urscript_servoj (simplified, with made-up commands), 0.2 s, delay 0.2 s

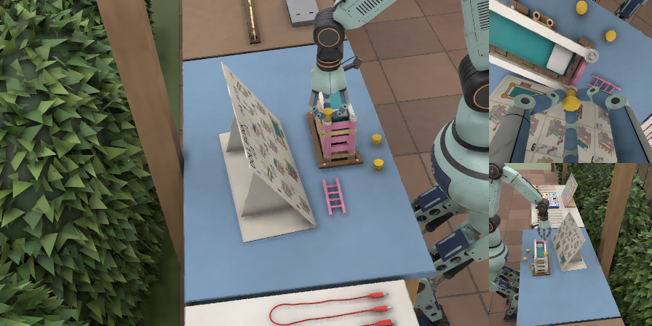R joints 11 -1 123 3 47 -99, 335 -67 186, 0 0 -100, 7 100 0, 21, tips 0 -17 146, 17 9 146, -16 10 146. Torso joints 196. Base. Camera 548 1048 1164, 1 -70 -71, -99 8 -10
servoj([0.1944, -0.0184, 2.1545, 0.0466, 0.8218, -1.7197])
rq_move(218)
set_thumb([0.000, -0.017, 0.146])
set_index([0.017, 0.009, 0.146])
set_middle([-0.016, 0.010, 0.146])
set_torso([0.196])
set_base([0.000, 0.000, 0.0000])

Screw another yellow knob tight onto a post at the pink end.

servoj([0.1903, -0.0148, 2.1600, 0.0481, 0.8143, -0.8057])
rq_move(245)
set_thumb([0.000, -0.008, 0.142])
set_index([0.003, 0.004, 0.140])
set_middle([-0.004, 0.003, 0.140])
set_base([0.000, 0.000, 0.0001])
